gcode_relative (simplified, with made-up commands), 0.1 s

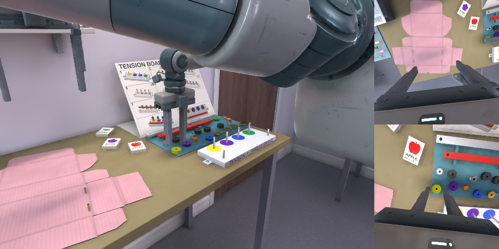R 518 120 47, 0 0 -100, 4 -100 0, 46. L 471 474 271, 0 0 -100, 0 -100 0, 128. Base. Camera -106 539 380, 75 -56 -35, -60 -80 0

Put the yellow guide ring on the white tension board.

T1 G91 G1 X0.3 Y0.0 Z-2.0
